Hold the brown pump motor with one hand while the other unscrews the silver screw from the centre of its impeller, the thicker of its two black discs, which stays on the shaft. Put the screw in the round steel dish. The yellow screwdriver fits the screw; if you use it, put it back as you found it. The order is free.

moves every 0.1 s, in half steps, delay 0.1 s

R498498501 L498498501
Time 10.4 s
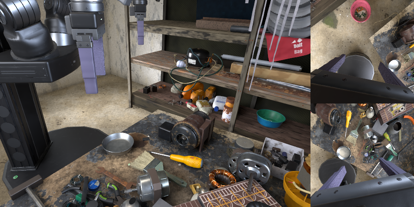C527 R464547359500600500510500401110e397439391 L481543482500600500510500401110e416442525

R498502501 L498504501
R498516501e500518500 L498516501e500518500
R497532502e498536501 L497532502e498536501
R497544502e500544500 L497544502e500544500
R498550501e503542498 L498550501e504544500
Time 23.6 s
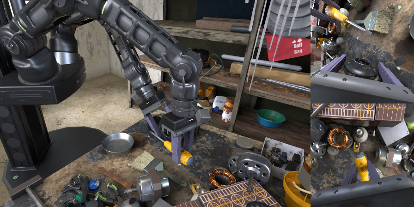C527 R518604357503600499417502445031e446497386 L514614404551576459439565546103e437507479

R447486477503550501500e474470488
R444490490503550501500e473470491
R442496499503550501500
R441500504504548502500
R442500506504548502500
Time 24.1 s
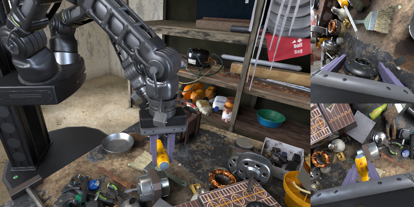C527 R503601352503600500400503491031e437487384 L514614404551576459439565546103e437507479

R444504512503550501500
R446512520503550501500
R450520529502548503500
R453528534502546503500
R462534534503538501500
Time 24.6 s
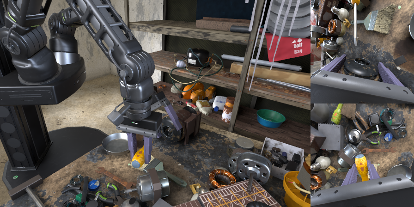C527 R489605356502600502407501538031e432480387 L514614404551576459439565546103e437507479

R469540529502530499500
R478538521500520500500
R488530515500512500500
R495514508
R497502502
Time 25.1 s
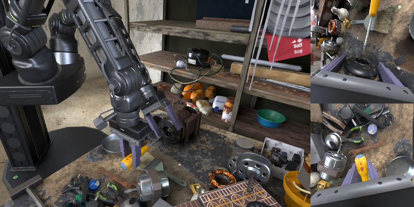C527 R482615363502600503420500560031e434481388 L514614404551576459439565546103e437507479

hold
hold
R509496514
R516494525
R517494527
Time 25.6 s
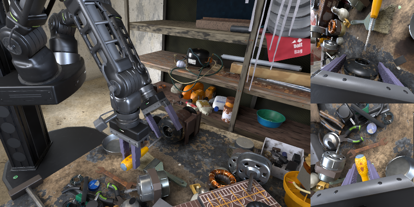C527 R482616364502600503420500560031e435481389 L514614404551576459439565546103e437507479

R513496525
R510496520
R509496514
hold
R500496504
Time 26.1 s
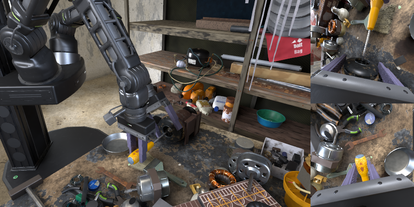C527 R487615370502600503420500560031e437481392 L514614404551576459439565546103e437507479

hold
hold
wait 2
R502498503
hold
R500496504
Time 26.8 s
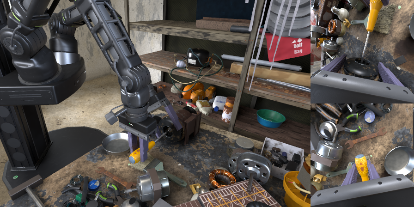C527 R487615371502600503420500560031e437481392 L514614404551576459439565546103e437507479

R500496504
hold
R500498504
R500498504
R500496504
